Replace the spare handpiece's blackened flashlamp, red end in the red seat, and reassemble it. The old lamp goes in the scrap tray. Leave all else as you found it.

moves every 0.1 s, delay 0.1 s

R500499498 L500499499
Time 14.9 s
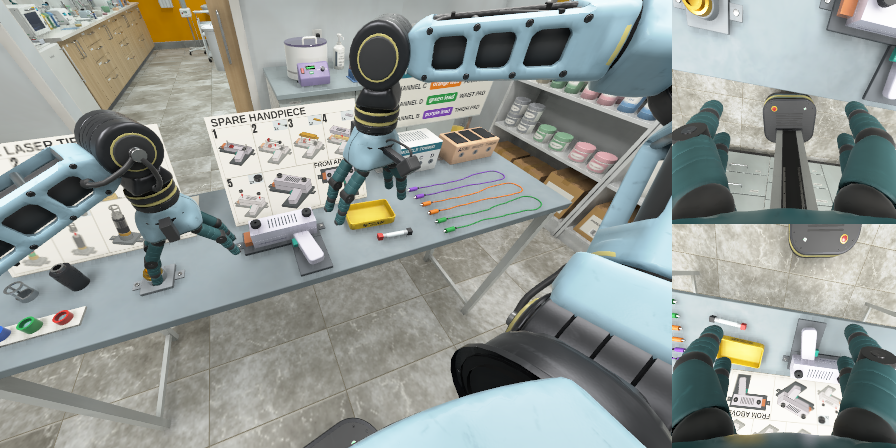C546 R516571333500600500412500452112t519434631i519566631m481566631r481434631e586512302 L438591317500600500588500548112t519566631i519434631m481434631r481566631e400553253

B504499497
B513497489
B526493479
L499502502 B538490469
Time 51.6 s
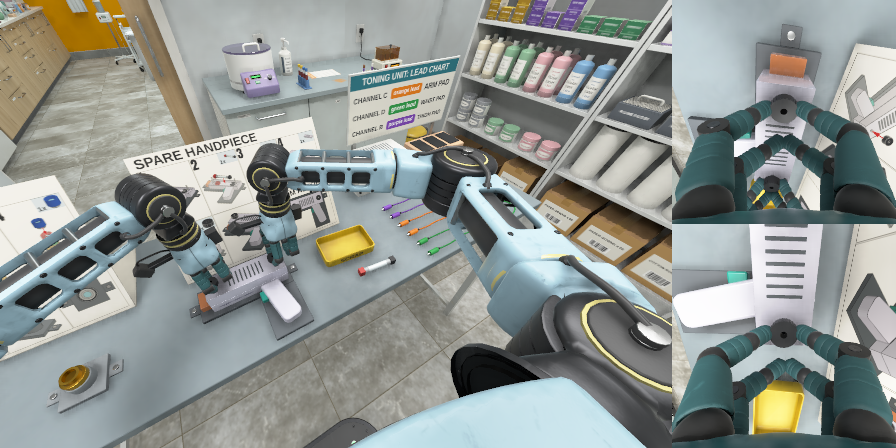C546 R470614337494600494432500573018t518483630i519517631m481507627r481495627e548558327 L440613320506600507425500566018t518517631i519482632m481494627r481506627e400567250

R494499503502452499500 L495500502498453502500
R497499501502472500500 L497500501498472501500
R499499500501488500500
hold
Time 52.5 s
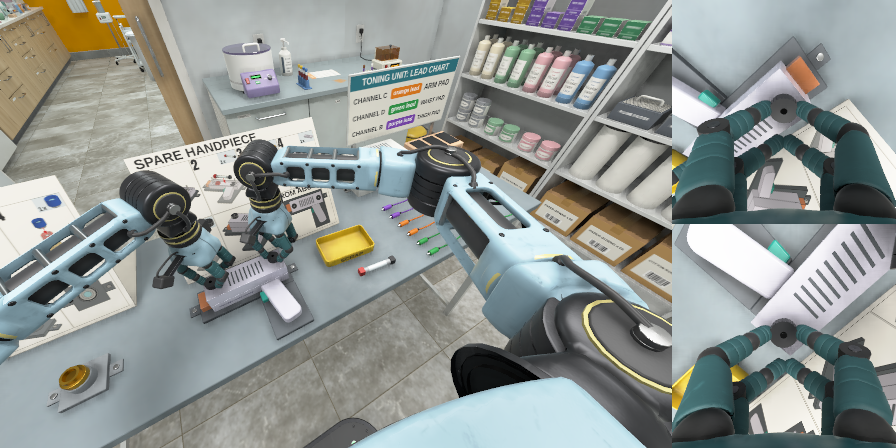C546 R468614338498600493404500529019t518482630i519517631m481507627r481495627e545558327 L438613322501600506402500520019t519517631i519482632m481494627r481506627e401567251

R505499498498525501500t500497500i500503500m500503500r500497500 L504499498502525500500t500503500i500497500m500497500r500503500
R507500496498543501500t500495500i500505500m500505500r500495500 L506499496503543499500t500505500i500495500m500495500r500505500
R509500493499558501500t500494500i500505500m500510502r500487502 L508499494502558499500t500507499i500494499m500489502r500512502
R509500490499568501500t500496501m500511503r500486503 L508499491502569499500t500504500i500496499m500488503r500513503
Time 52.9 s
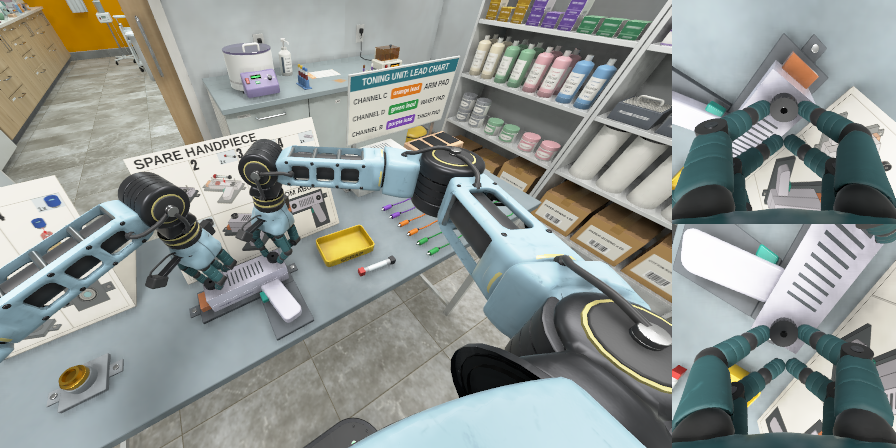C546 R470614337494600493425500566029t518477631i519522631m481512628r481490628e548559327 L439613321505600508419500559028t519522631i519478632m481489627r481511627e400566250

R507499488500573500500t500499501m500510503r500488503e516499500 L507499490501573499500t500501500m500489503r500511503
R504499487500574499500t500501500m500507502r500492502e508498500 L505499489500574500500r500507502
R502499487500574497500t500501500e500497500 L502500489499573501500i500501500m500495501r500504501
R498499487499574496500e491499500 L500500489500573503500m500497501r500503501
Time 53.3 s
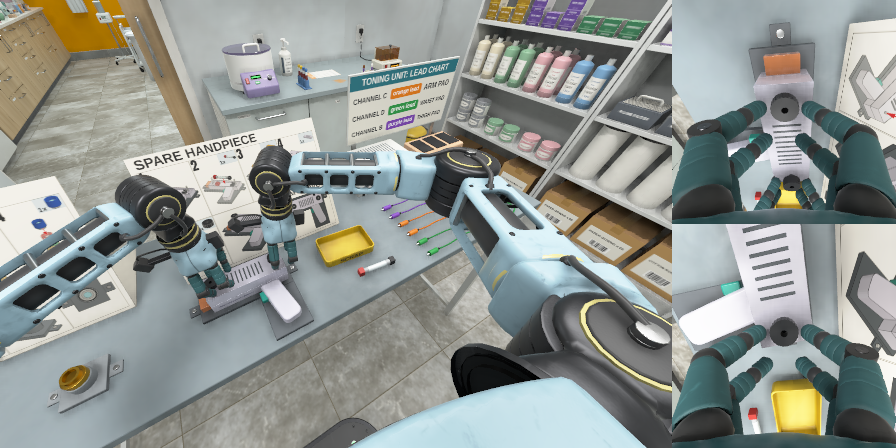C546 R471614334491600500500500600031t518477631i519524631m481522631r481478631e552559328 L441613318509600501491500600032t519524631i519476631m481478630r481522630e399565250

R496498487498573495500m500502500e485499500 L498500488501573504500
R493498488497574495500e481501499 L497500488503574505500
R492498490496573495500e480500499 L494500489504574505500
R490498493495574496500 L492500491506574505500
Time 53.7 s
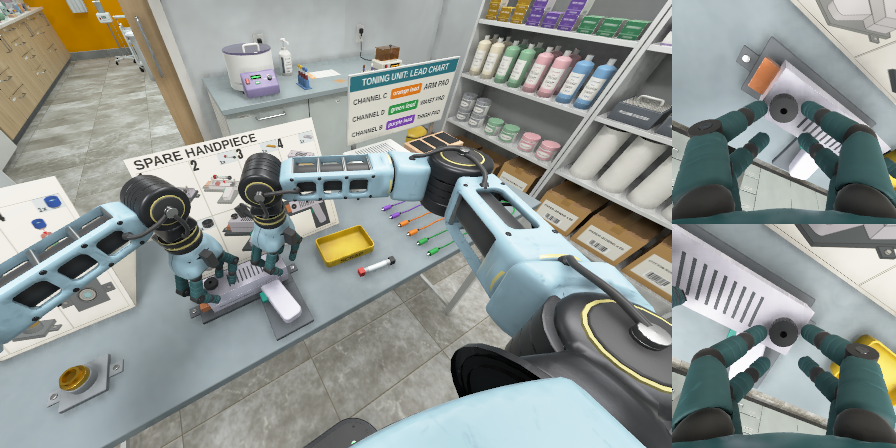C546 R470614330497600502568501573032t518476631i519524631m481523631r481477631e547559327 L440613314504600498561499579031t519524631i519477631m481477631r481523631e398563250

R490499495494574497500 L490501492506573504500
R489498498494574499500 L489500495507573502500
R489498500494573500500 L488500497506573500500
R490498502495573501500 L488501500505574499500
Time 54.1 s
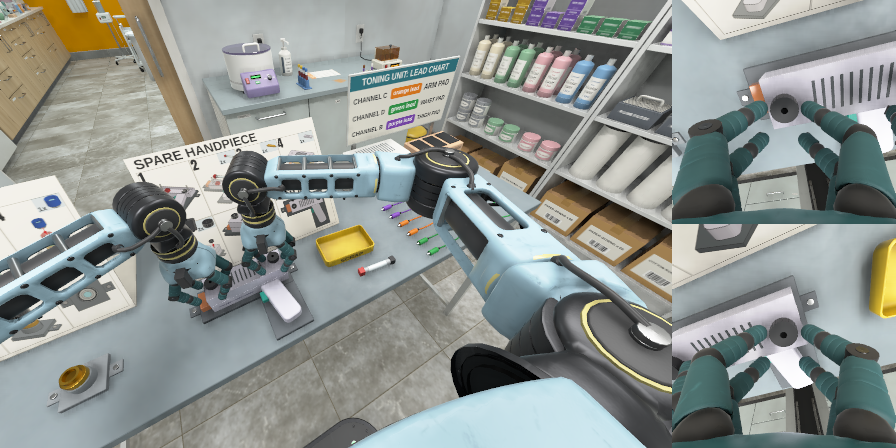C546 R466613329499600495599500485032t518476631i519524631m481524631r481477631e543559327 L436613312501600505600499495031t519523631i519477631m481477631r481523631e395562245

R491499504496573502500 L489501503504574499500
R493500506498574502500 L490500506503574498500
R494499508499574501500 L492499508502573498500
R496499509500574500500 L494499510501573499500
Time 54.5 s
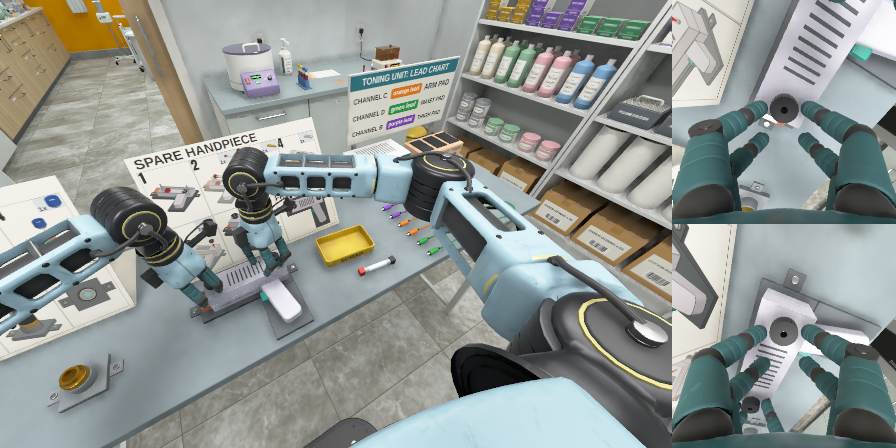C546 R463613331492600495553500415032t518476631i519524631m481524631r481477631e544561327 L433614314508600505561499421031t519523631i519477631m481477631r481523631e393561244

R497500509500572499500 L496499510500572501500
R499500508500566498500 L499499510500567502500
R501500507500557497500 L501499509500557503500
R501499505500538498500 L501499506501538502500
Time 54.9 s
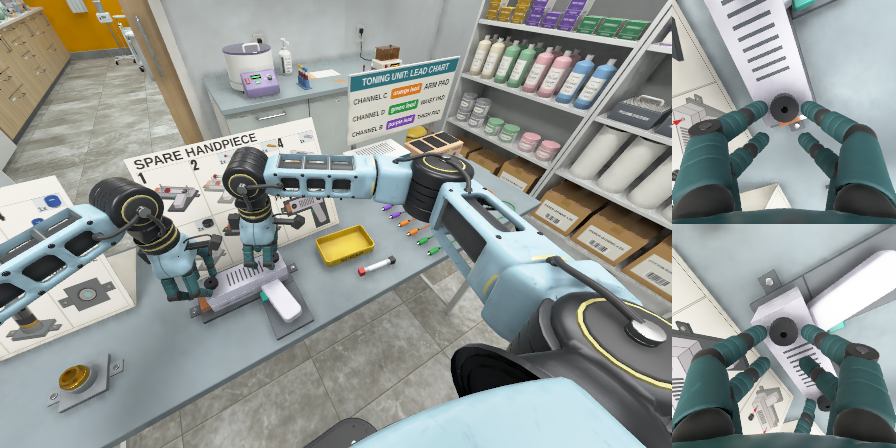C546 R462613334492600501485500401032t518476631i519524631m481524631r481477631e542561327 L432614317508600499495499400031t519523631i519477631m481477631r481523631e397560248

R501499502
hold
hold
hold
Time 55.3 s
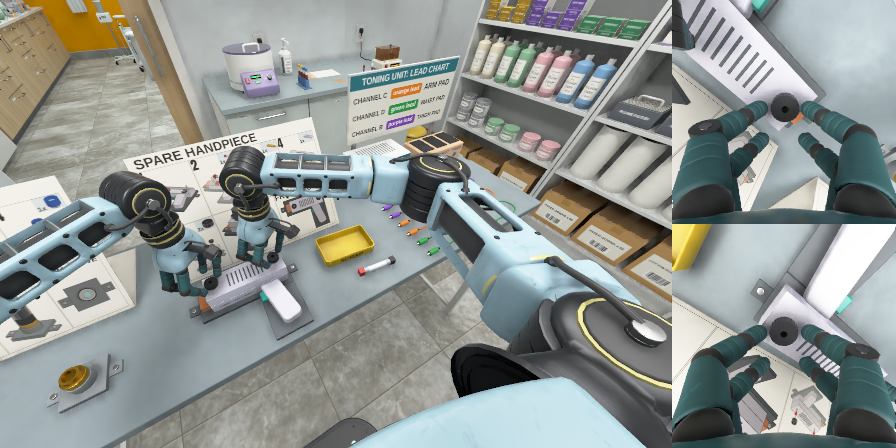C546 R462613335494600503461500408032t518476631i519524631m481524631r481477631e542561327 L432613319506600498471500404031t519523631i519477631m481477631r481523631e398560250

Rt500505500i500494500m500495501r500504501 Lt500495500i500504500m500505500r500495500
R501500499500499500500m500490501 L501499498500499500500
R501500499500498500500t500505500m500494500r500504500 L501499498500498500500t500495500i500504500
R500500498500495500500t500505500i500494500m500494500r500506500 L501499497500495500500t500495500i500504500m500505500r500495500
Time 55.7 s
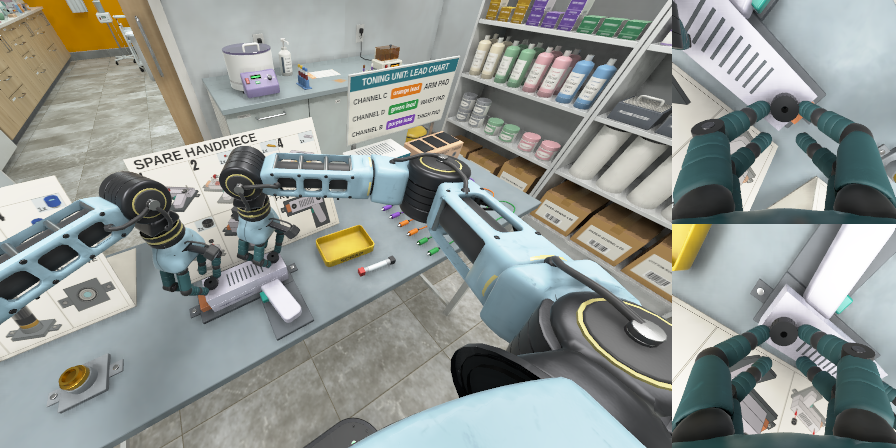C546 R462613335494600502462500407023t518481631i519519632m481517632r481481631e542561327 L432613318506600498472500404023t519519631i519480631m481481631r481519631e398560249

R500499497500486501500t500501499i500497499m500498499r500502499 L500500496500487499500t500501500i500504500m500505500r500495500
R500499495500475501500t500506498i500490497m500491497r500509497 L500500495500475499500t500501500i500499500
R501499492500457502500t500510496i500484493m500485494r500514494 L500500492500457498500t500495498i500507498m500505498r500494498
R501499490500442503500t500513495i500480491m500482492r500518492 L501500489500441498500t500489496i500514495m500511495r500488495
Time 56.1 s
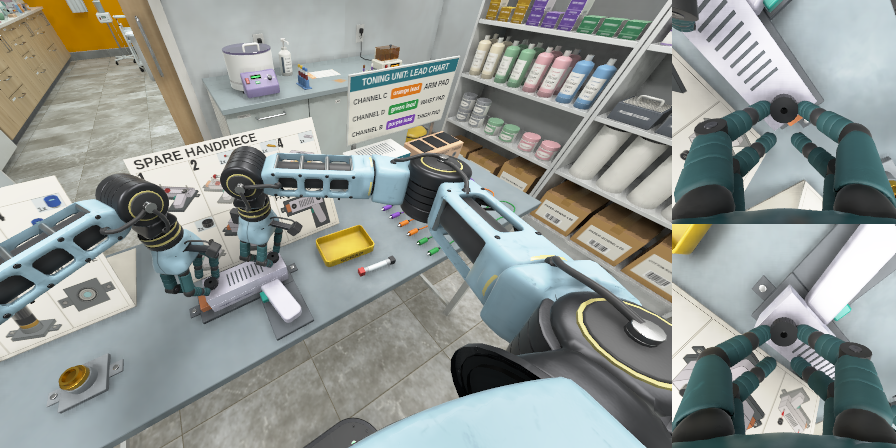C546 R462613334493600501487500401020t518482631i519518631m481510629r481488629e542561327 L432614317508600500496500400023t519519631i519481631m481485631r481514631e396560247

R503499489500431503500r500513494 L504499487500431498500t500485495i500520492m500516492r500484492
R505499489500428502500t500513495i500480492r500509496 L506499488500428499500
R507499490501427500500 L508499489499427501500t500486495i500520492m500509496
R508499491502426499500 L510499491498427501500r500493497
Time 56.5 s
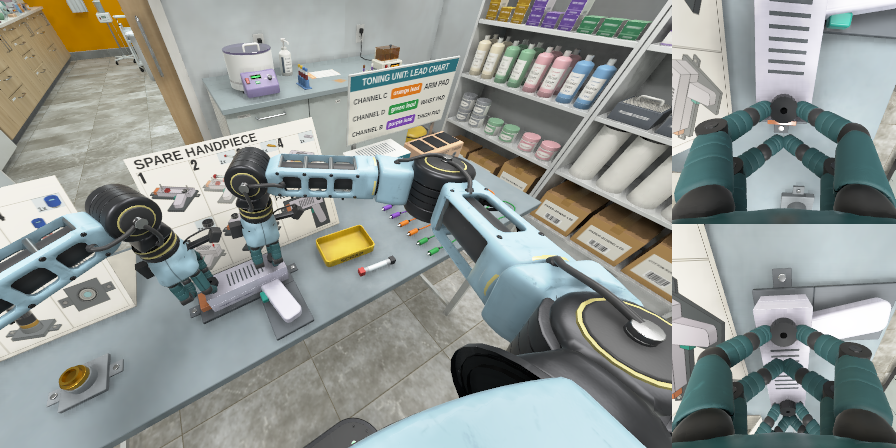C546 R463613330493600494571500429018t519483630i519517631m481505627r481493627e544561327 L434614313505600506577500436019t518517631i519482631m481494627r481506627e393562243

R510499493503426498500 L512498494496426502500
R511500495504426498500 L512498497495426501500
R512500497506427499500 L512498499494426500500
R512500499506427500500 L512498502494426499500
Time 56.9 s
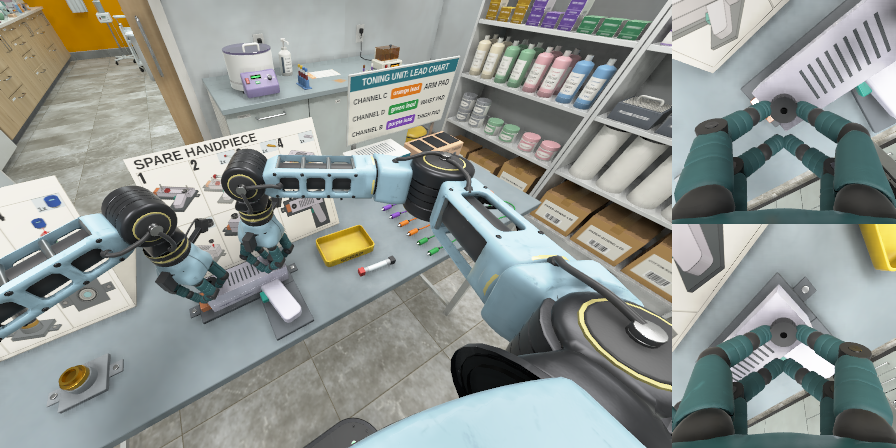C546 R466613329499600495600500497018t519483630i519517631m481505627r481493627e543560327 L437613312500600504600499506019t518517631i519482631m481494627r481506627e395562246

R512500502507427502500 L511498504494426498500
R511500504506426503500 L510498506494426496500
R510500506505426505500 L507498508495426495500
R508500508504426505500e519497501 L505498509497427495500
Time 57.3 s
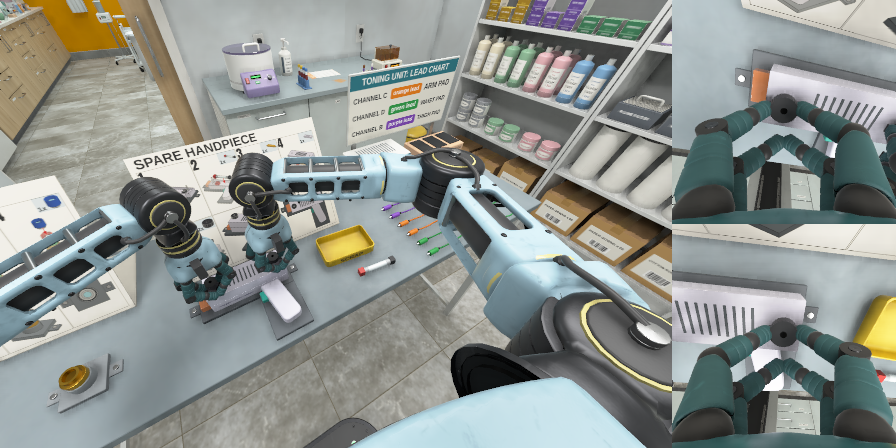C546 R470613331496600502559501581018t519483630i519517631m481505627r481493627e548559327 L441613315505600497551500586019t518517631i519482631m481494627r481506627e399564250

R506500510503427505500e515496501 L503498509498427495500
R504500511501427505500 L501498509500427496500
R501500511500427504500 L499499509500426497500
R498499511500426502500 L497499509500426499500
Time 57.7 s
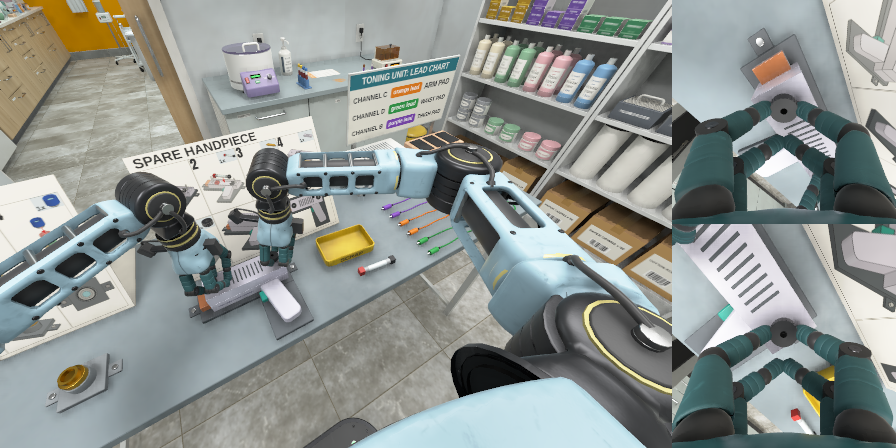C546 R471613334491600498489501599018t519483630i519517631m481505627r481493627e553557328 L441612318510600502480500598019t518517631i519482631m481494627r481506627e399565250

R495499510500426501500 L495499508500426500500
R493499508501427500500 L494499506499428501500
R492499506502434499500 L493499504498434502500
R492499504502443499500 L493500503498443502500
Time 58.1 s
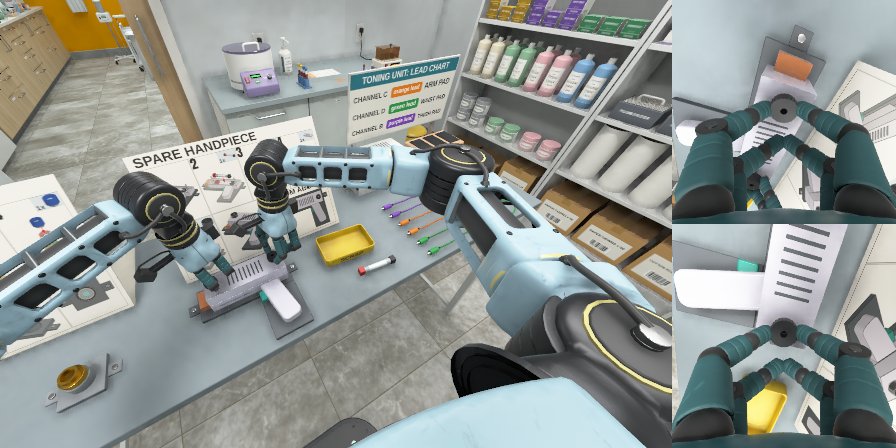C546 R469613337495600492419500558018t519483630i519517631m481505627r481493627e548557327 L439612321505600507414500550019t518517631i519482631m481494627r481506627e400566250

R495499502502463499500 L496499501498462501500
R498499500501481500500 L498499500
R500499499501494500500
hold
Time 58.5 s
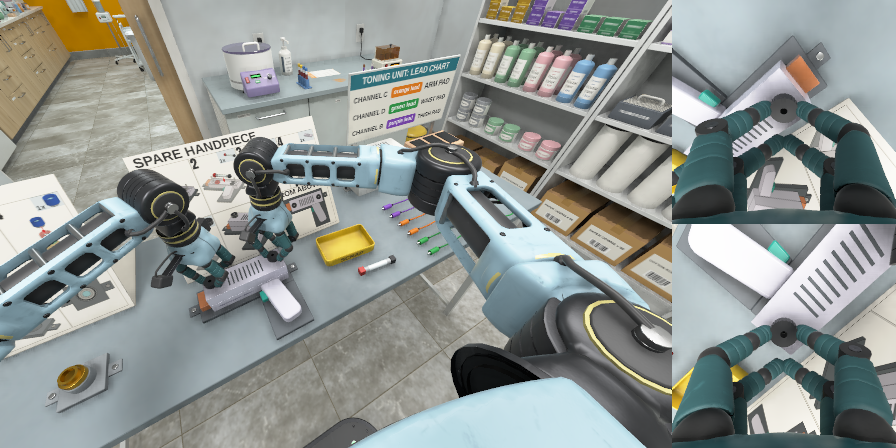C546 R468613338498600493404500529018t519483630i519517631m481505627r481493627e545557327 L438612322502600507402500519019t518517631i519482631m481494627r481506627e401566251

hold
R501499499500501500500t500510497i500484494m500493497r500506497 L501499499500501501500t500490497i500515495m500506498r500494498
R501499499500504500500t500503499i500495498m500498499r500502499 L501499499500503501500t500497499i500505498m500502499r500498499
R503499498500513500500t500499500i500501500m500501500r500499500 L503499498501513501500t500501500i500499500m500499500r500501500
R505500497499525501500t500497500i500503500m500503500r500497500 L504499497502525500500t500503500i500497500m500497500r500503500
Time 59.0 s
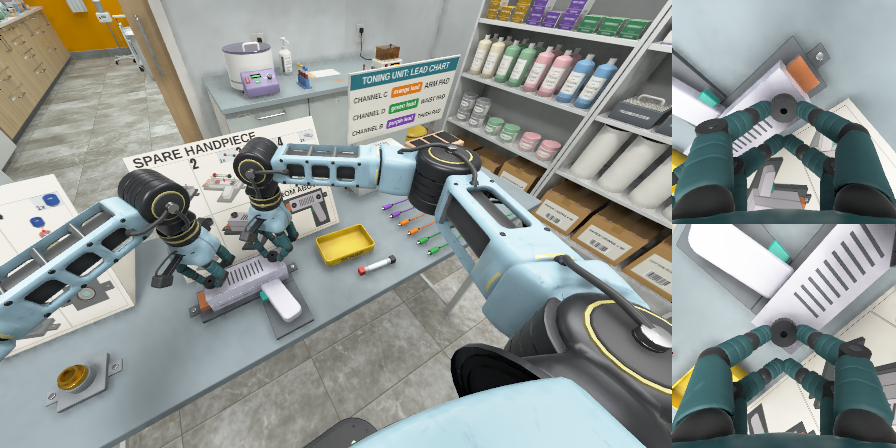C546 R468613338498600493405500531020t519482631i519518631m481505627r481493627e545557327 L438612322501600507402500521020t519518631i519481631m481493627r481506627e401566251

R507500495498543501500t500495500i500505500m500505500r500495500 L506499495502543499500t500505500i500495500m500495500r500505500
R509500493498557501500t500493500i500505500m500512502r500489502 L508499494502557498500t500506500i500494500m500489502r500511502
R509500491499567501500t500496500m500513503r500488503 L508499492501567498500t500503500i500497500m500488503r500513503
R507500489500571500500t500499500i500502500m500512503r500490503 L507499491501571499500m500489503r500511503
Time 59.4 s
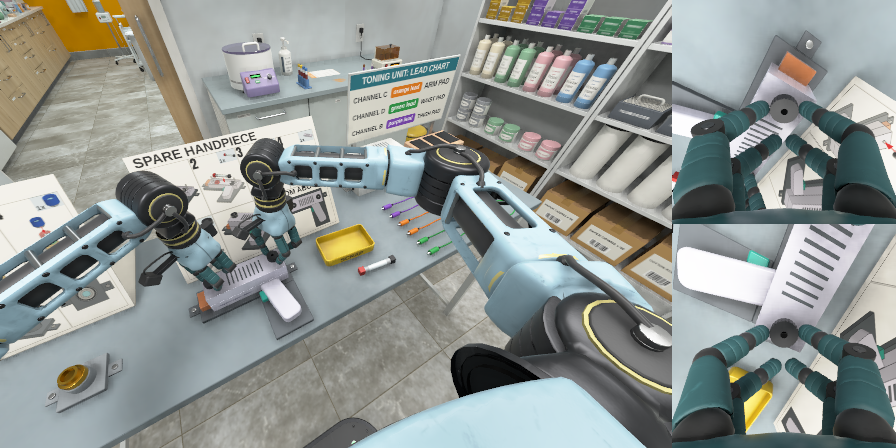C546 R470613337494600494431500573031t519476631i519523631m481513628r481486628e550558328 L440612320506600507425500566031t519523631i519477631m481487628r481513628e399566250

R504499488500572499500m500508502r500493502e507497500 L505499490501572500500r500508502
R502499487500572498500m500505501 L503499489500572501500m500495501
R499498487499572497500 L500500488500572503500
R497499487499572495500 L499501488501572504500
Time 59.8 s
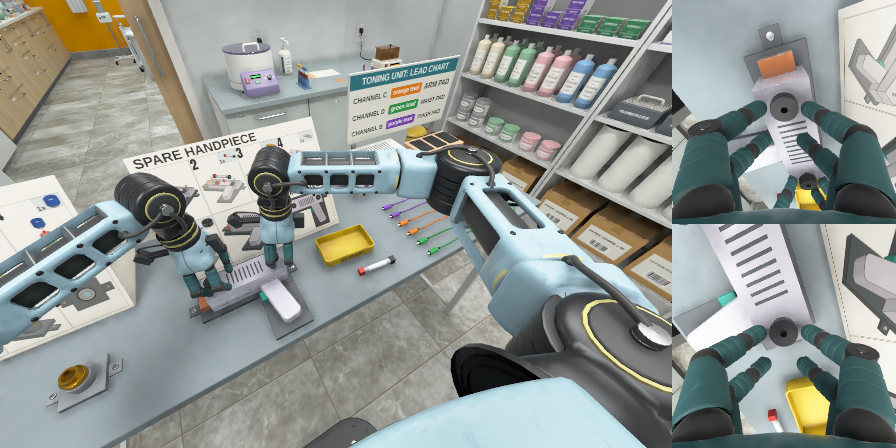C546 R471614333492600500508500600032t519476631i519524631m481522631r481478631e552558328 L441613317509600501499499600031t519524631i519476631m481478631r481522631e399565250

R494498488497572495500 L497500488502572505500
R492498490496572495500 L495500489504572505500
R490498492495572496500 L492500491505572505500
R490498495494573496500 L491501492506572504500
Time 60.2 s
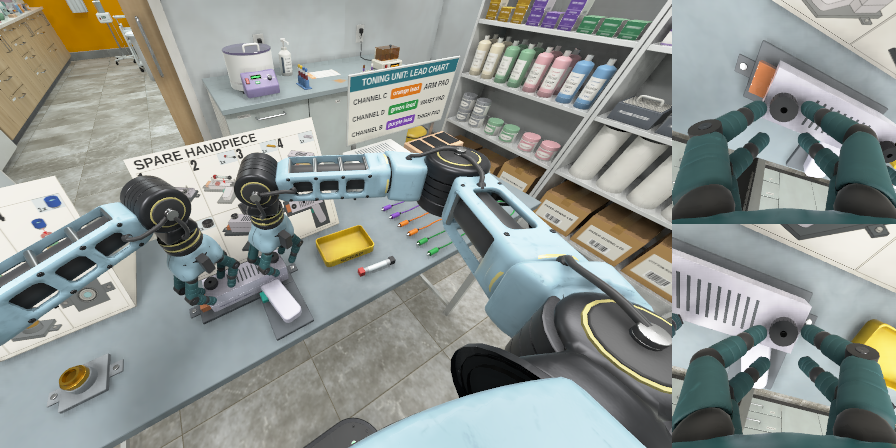C546 R469613330499600501580501561032t518476631i519524631m481523631r481477631e546559327 L440613314502600499574499568031t519524631i519476631m481477631r481523631e398563249

R489498497494573498500r500499500 L489501495506572502500
R490498500494572500500 L489500496506572501500
R490499501495572501500 L488500499506572499500
R491499503496572502500 L489500502505572499500
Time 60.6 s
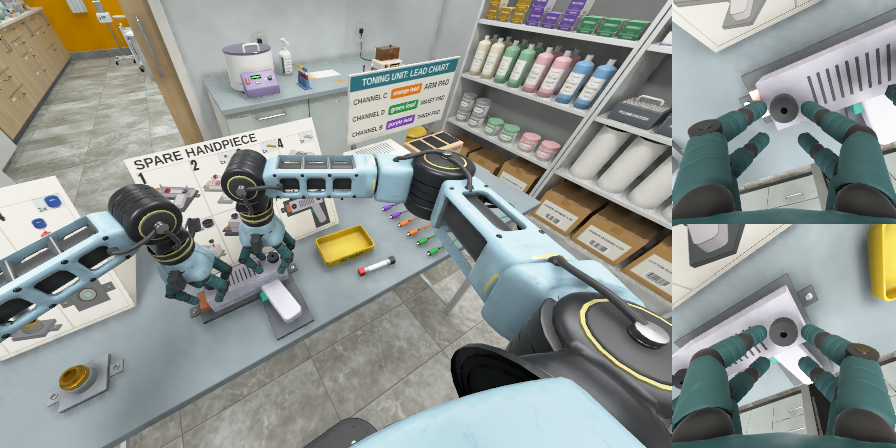C546 R465613329498600493596500470032t519476631i519524631m481523631r481477631e543560327 L436613312502600506598499480031t519524631i519476631m481477631r481523631e394562245

R492499505497572502500e501501500 L490500505503572498500
R493499507499572501500e503500500 L491500507502572498500
R496500509500572500500e500499500 L493500509501572499500
R497500509500571499500e497499500 L495500510501571500500
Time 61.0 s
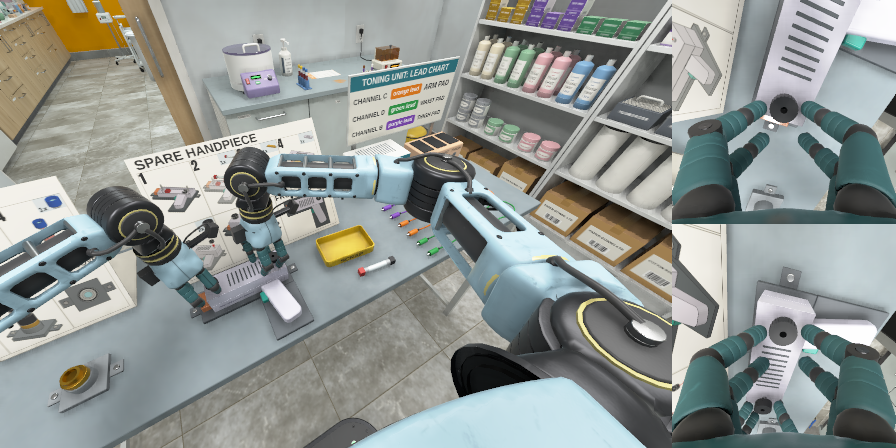C546 R462613332491600496541500409032t519476631i519524631m481523631r481476631e544561327 L433614315509600504550499414031t519524631i519476631m481477631r481523631e393561244

R499500509500565498500 L498499510500566502500
R500499507500556498500 L500499508500556502500
R501499505500537498500 L501498505500537502500
hold
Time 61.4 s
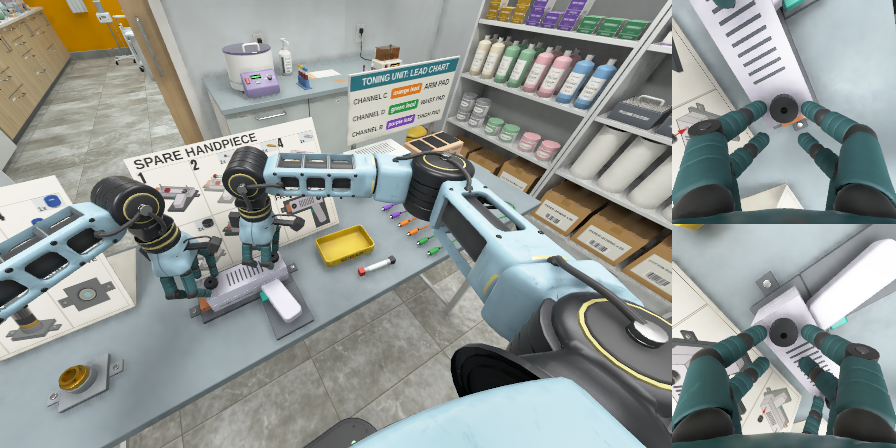C546 R462613334493600501480500402032t519476631i519524631m481523631r481476631e542560327 L432613317508600498490499401031t519524631i519476631m481477631r481523631e397560248

hold
hold
hold
Rt500505500i500494499m500496500r500505500 Lt500495500i500505500m500505500r500496500
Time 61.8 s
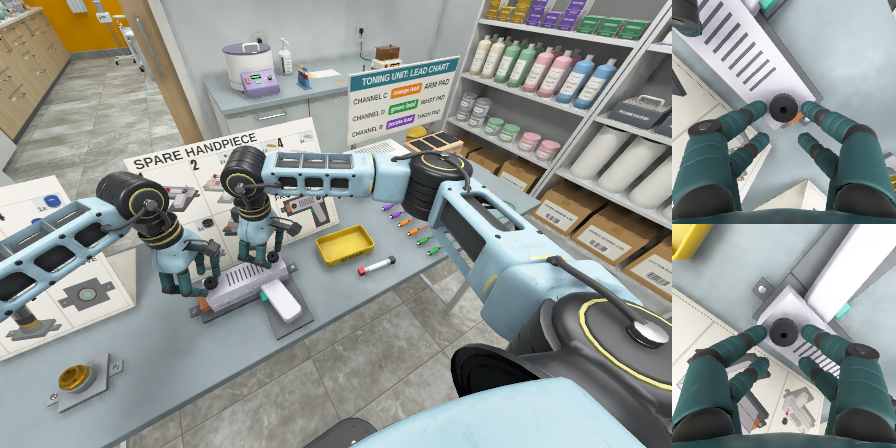C546 R462613335494600502471500404032t519476631i519524631m481523631r481476631e542560327 L432613318507600498480499402031t519524631i519476631m481477631r481523631e397560249

R500499499500499500500t500510500r500510500 Lm500509500
R500499498500498500500t500506500m500496500r500506500 L500500499500498500500i500505500m500504500r500496500
R500499498501495501500t500504500i500496500m500496500r500504500 L500500499500496500500t500495500i500505500m500504500r500496500
R500500496501487501500t500498500i500501500m500496500r500503500 L500500497500487499500t500501500i500502500m500503500r500496500
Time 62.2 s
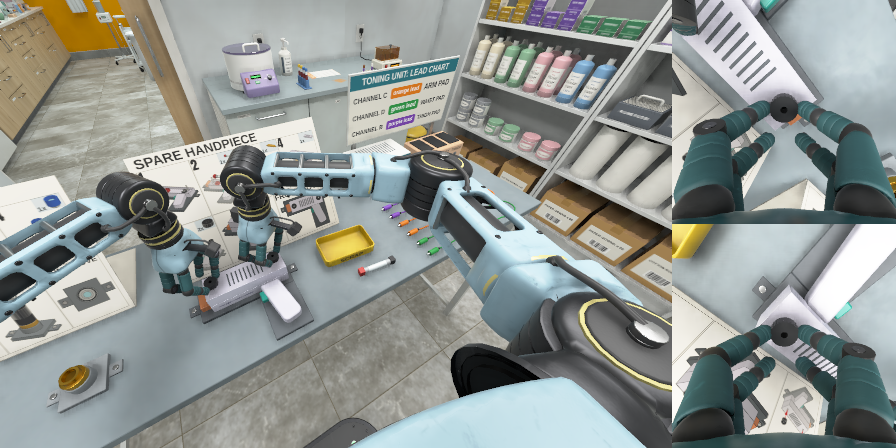C546 R462612335493600502474500403022t519482631i519519631m481518631r481483631e542560327 L432613318507600498483499401022t519519631i519481631m481483631r481518631e397560249

R500500495500475502500m500496500 L500500495500475499500i500499500r500496500
R500499492500458502500t500502500i500499500m500499500r500501500 L501500492501458498500t500497499i500504498r500498499
R501499491500444502500t500508498i500491498m500494498r500507498 L502500489501444498500t500491498i500512496m500508497r500491497
R503499490500435502500t500513496i500483495m500487495r500513495 L504499488501435499500t500486496i500519493m500515494r500485494
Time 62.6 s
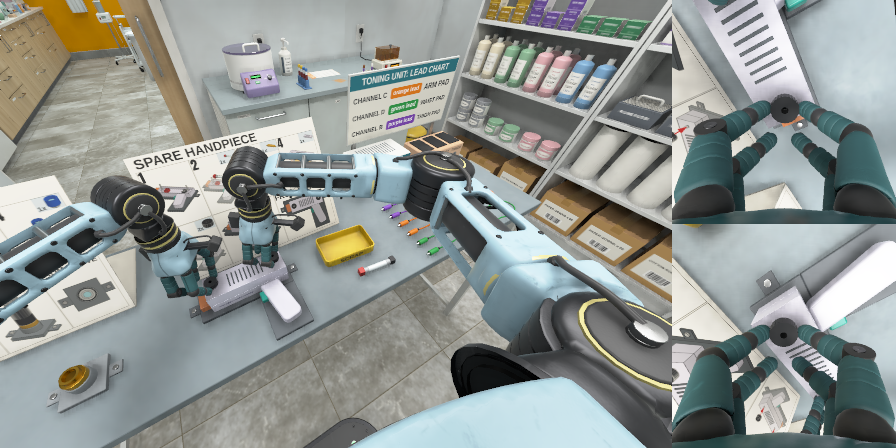C546 R462612332491600498523500403022t519481631i519519631m481514630r481487630e543560327 L432613316509600503531500405020t518518631i519482631m481488630r481513629e395561246

R505499490500432501500t500515494i500479492m500483492r500517492 L507499488500432500500t500485494i500520492m500516492r500484493
R507499490500431499500m500487494 L509499490498431501500i500520492m500512494
R508500491502431498500t500515495i500479492m500491496r500509496 L510499492497430501500t500486495i500520492m500508496r500492496
R509500493503431498500 L511498495496430501500i500521492
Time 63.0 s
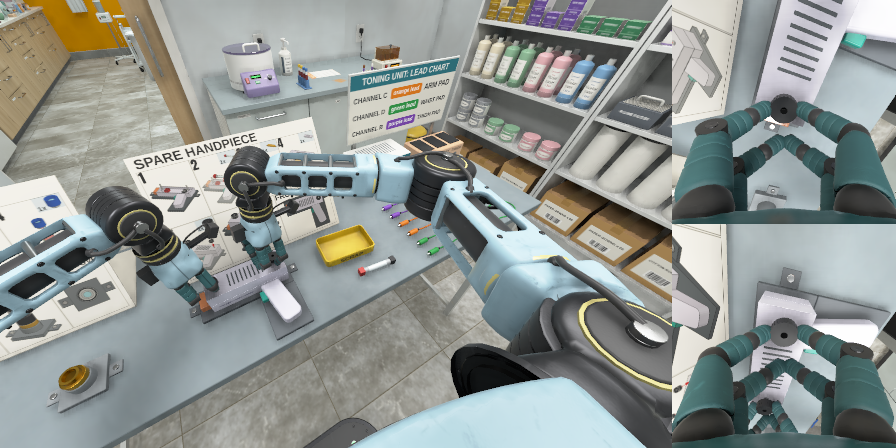C546 R464613329496600493586500449020t519482631i519519631m481507627r481495627e543560327 L435613313504600506590499457019t518517630i519482631m481495627r481506627e393561243

R510500495504431499500 L512498497495430501500
R511500497505431500500 L512498499494431500500
R512500499506431501500 L512498502494431499500
R512500501506431502500 L511498504494431498500
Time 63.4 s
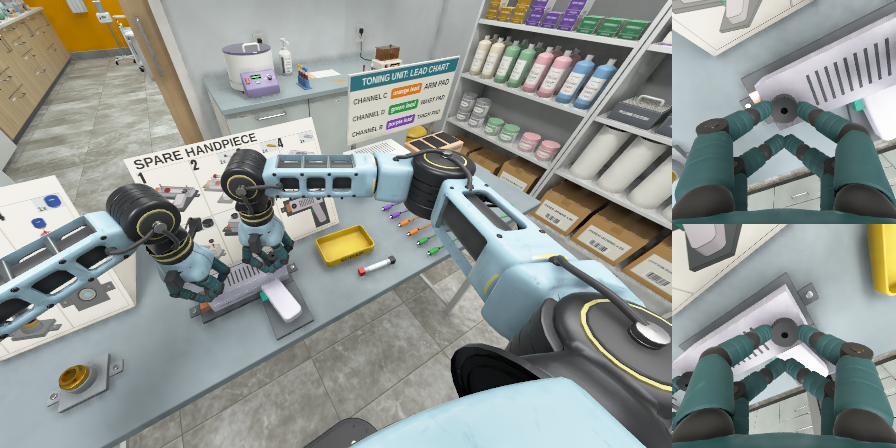C546 R467613329500600497599501517020t519483631i519519631m481507627r481495627e544559327 L438613313501600502597499526019t518517631i519483631m481494627r481506627e396562247

R511500503506431503500 L510498506495431497500
R510501506506431504500 L508498507496431496500
R508501507505431504500 L506498508497431495500
R506501509503431504500 L504499509498430495500
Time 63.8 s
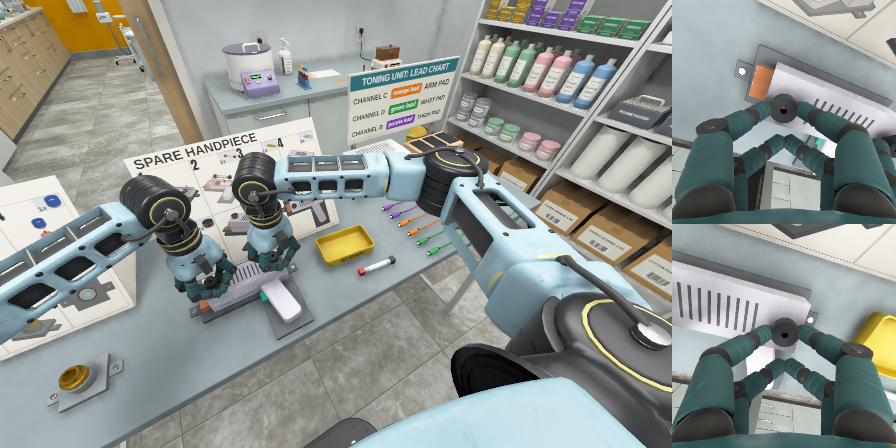C546 R470613331496600502556500583020t519483631i519519631m481507627r481495627e549558328 L441612315505600498548499588019t518517631i519482631m481494627r481506627e399564250

R504500510501431504500 L502499509499430496500
R502500511500430504500 L500499509500431497500
R500500511500430503500 L498499509500431498500
R497500511500430502500 L496500508500431499500
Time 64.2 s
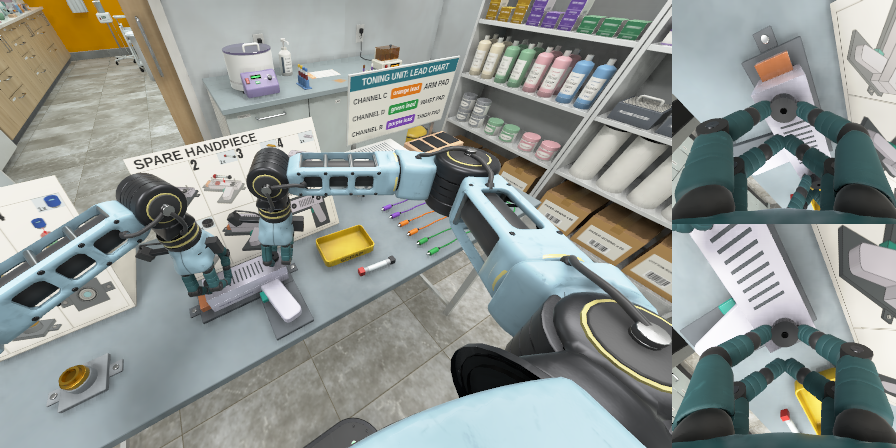C546 R471613335491600497469500595020t519483631i519519631m481507627r481495627e552559328 L441612319509600504460499592019t518517631i519482631m481494627r481506627e399565250

R494500509500432500500 L495500507500432500500
R493499507501438499500 L494500506499437501500
R493499505501447499500 L494500504499446501500
R495499503501465500500 L496500502499465501500
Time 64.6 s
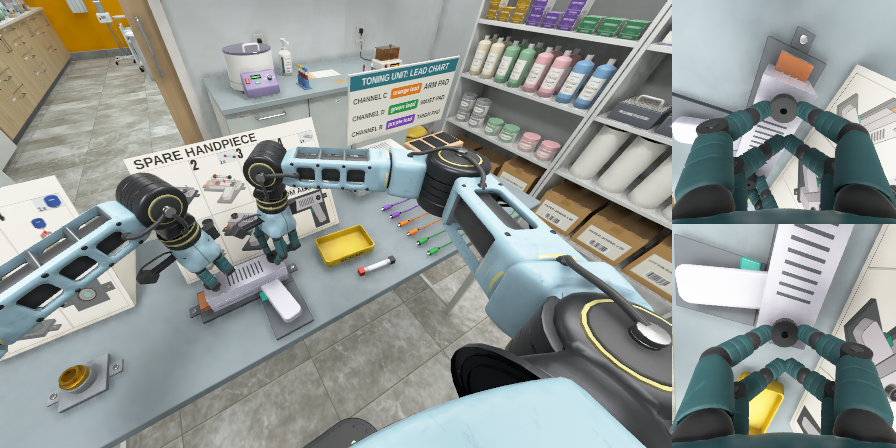C546 R469613338496600492415501553020t519483631i519519631m481507627r481495627e547558328 L439612321503600508410500544019t518517631i519482631m481494627r481506627e400566250

R497499501501482500500 L498499500499482501500
hold
R500498499 L500498499500499500500
R500497499e500496500 L501497499
